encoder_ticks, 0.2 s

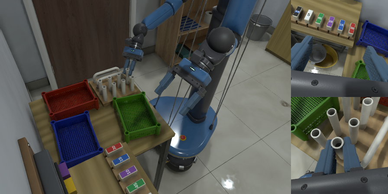R joints -18 -14 90 38 -35 129, 434 -20 846, 54 54 -64, 71 -71 0, 18. L joints 35 -4 127 18 -76 161, 491 427 1102, 75 17 -64, 22 -97 0, 94. Torso joints 803. Base. Camera 790 786 1582, -35 -60 -72, -89 45 6
1847,1887,3067,2479,1651,3517,18,2450,2005,3493,2247,1183,3877,94,803,0,0,2048

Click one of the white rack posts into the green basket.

1845,1873,3162,2424,1581,3585,0,2450,2005,3493,2247,1183,3877,94,803,0,0,2048
